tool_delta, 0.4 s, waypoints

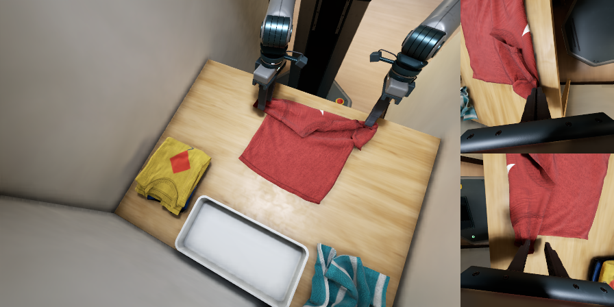R 28 751 446, -11 97 -21, -53 -23 -82, 39. L 370 779 363, -19 91 -38, 41 42 81, 2. Camera 812, -12 94 33, 99 12 0

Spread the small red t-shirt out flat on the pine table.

R553512508524497511504 L500500500500500500498
